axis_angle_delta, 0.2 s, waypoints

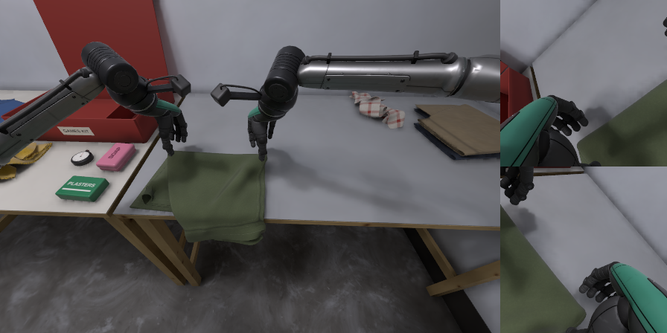R 603 -22 68, -14 -3 -99, 96 23 -14, 51, tips 15 14 125, 21 80 126, 4 81 125, -13 81 122, -28 82 109. L 616 194 74, -14 1 -99, -98 11 14, 52, tips 15 -13 124, 21 -80 125, 4 -80 125, -13 -80 122, -28 -83 110. Base. Head 0 27. Camera 228 0 381, 70 0 -71, 0 -100 0

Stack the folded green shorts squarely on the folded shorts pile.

right position: 0.4 0.2 -2.1; rotation: -0.15 -0.53 -0.83 0.4; gripper: 5.1; thumb: 0.0 0.0 0.0; index: 0.0 0.0 0.0; middle: 0.0 0.0 0.1; ring: 0.0 0.0 0.0; little: 0.0 0.0 0.0
left position: 0.4 0.2 -2.3; rotation: -0.06 -0.13 0.99 0.4; thumb: 0.0 0.0 0.0; index: 0.0 0.0 0.0; middle: 0.0 0.0 0.0; ring: 0.0 0.0 0.0; little: 0.0 0.0 0.0
base: 0.0 0.0 0.0
